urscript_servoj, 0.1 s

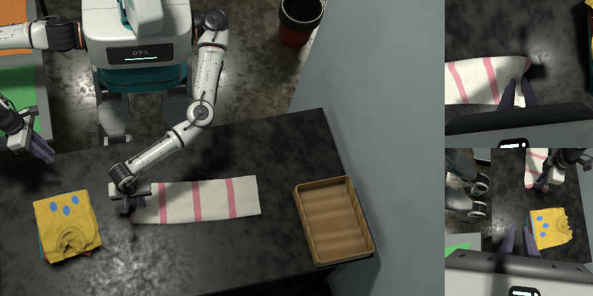R joints 127 94 -119 123 -73 75 -58, 372 -316 171, 21 41 -89, 98 -9 19, 21. L joints 78 -11 -89 50 74 -92 61, 506 -48 18, 0 15 -99, 0 -99 -15, 20. Torso joints 283. Base. Camera 1182 7 1882, -41 12 -90, 13 99 7
servoj([2.2157, 1.6432, -2.0710, 2.1513, -1.2669, 1.3161, -1.0135]) # right
rq_move(213) # right
servoj([1.3566, -0.1849, -1.5514, 0.8714, 1.2979, -1.6127, 1.0628]) # left
rq_move(216) # left
set_torso([0.283])
set_base([0.000, 0.000, 0.0000])

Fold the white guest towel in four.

servoj([2.2155, 1.6420, -2.0713, 2.1503, -1.2666, 1.3157, -1.0136]) # right
servoj([1.3554, -0.1828, -1.5546, 0.8734, 1.2965, -1.6182, 1.0630]) # left
rq_move(235) # left
